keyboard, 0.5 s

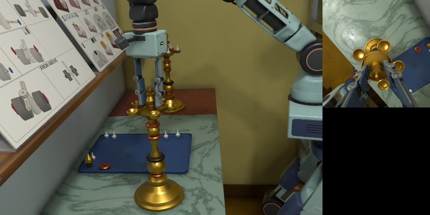R -52 305 881, -1 100 0, -88 -1 48, 39. Base. Camera 630, -3 36 93, 100 7 0

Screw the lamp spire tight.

> q58
